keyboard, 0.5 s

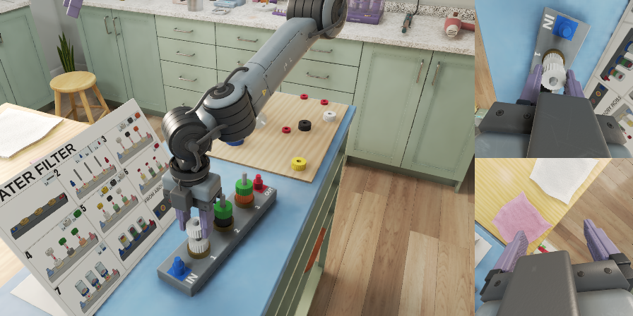R -470 286 1139, -44 88 -20, -42 0 91, 94. L -85 538 534, 0 100 0, -91 0 42, 38. Base. Camera 638, -1 58 82, 100 1 0

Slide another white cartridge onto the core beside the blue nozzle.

L> d1 f18 s1 z17
